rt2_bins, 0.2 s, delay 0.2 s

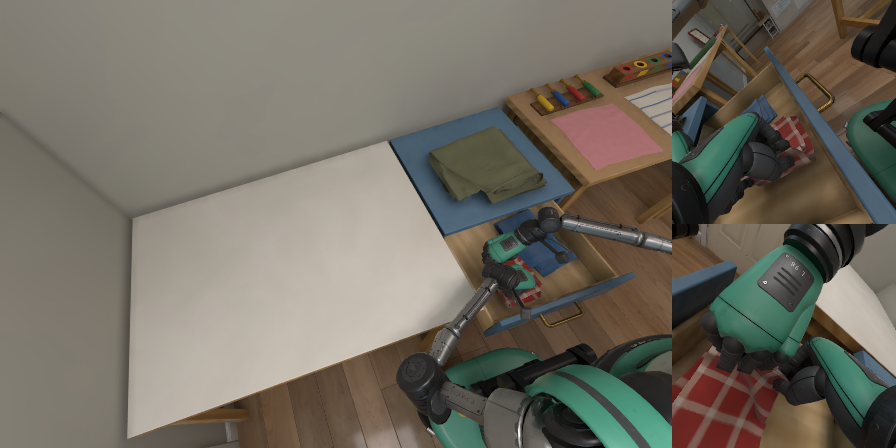R 434 -42 730, 0 -2 -100, 1 100 -2, 0, tips 17 37 124, 21 52 126, 3 49 126, -12 47 121, -27 49 110. L 338 -41 730, -1 -1 -100, 2 100 -1, 0, tips 16 -37 124, 21 -53 126, 3 -50 126, -13 -48 122, -28 -49 109. Base. Camera 178 484 1714, 51 -9 -86, -31 -95 -9

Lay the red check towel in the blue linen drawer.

0 128 135 120 129 128 128 255 128 128 128 128 128 128 128 128 128 128 128 128 128 128 128 128 135 121 128 128 128 255 128 128 128 128 128 128 128 128 128 128 128 128 128 128 128 128 128 128
